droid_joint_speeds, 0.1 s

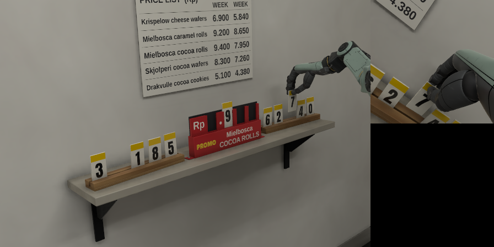R joints 42 13 91 45 -58 -51, 637 -292 131, 43 1 -90, 90 1 43, 0, tips 23 65 141, 27 80 152, 5 83 150, -16 101 145. Torso joints 775. Base. Camera -389 1028 428, 77 -59 -23, -61 -79 -6

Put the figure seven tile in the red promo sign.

[0.12, -0.34, 0.73, 0.12, -0.19, 0.14, 1.00, 0.000, 0.000, 0.000, 0.000, 0.000, 0.000, 0.000, 0.000, 0.000, 0.000, 0.000, 0.000, 0.000, 0.000, 0.000, 0.00]
